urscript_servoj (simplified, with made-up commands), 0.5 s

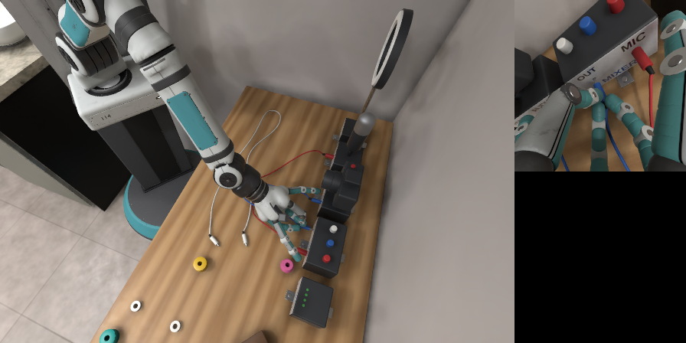R joints -19 44 103 136 21 29, 710 288 53, 60 47 -64, -50 -40 -77, 6, tips 0 -8 144, 97 -32 141, 10 9 146, -9 9 146, -98 -32 141. Torso joints 661. Camera 868 65 719, -46 27 -85, 51 86 -1
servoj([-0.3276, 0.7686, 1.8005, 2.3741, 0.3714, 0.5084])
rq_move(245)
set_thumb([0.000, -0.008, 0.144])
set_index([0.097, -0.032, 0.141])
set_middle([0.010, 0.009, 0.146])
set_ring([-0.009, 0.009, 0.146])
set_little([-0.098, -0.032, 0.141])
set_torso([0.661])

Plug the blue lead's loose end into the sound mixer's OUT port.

servoj([-0.3181, 0.8092, 1.8297, 2.5744, 0.5685, 0.3074])
rq_move(255)
set_thumb([0.000, -0.007, 0.144])
set_index([0.099, -0.032, 0.140])
set_middle([0.004, 0.006, 0.144])
set_ring([-0.005, 0.007, 0.144])
set_little([-0.099, -0.032, 0.140])
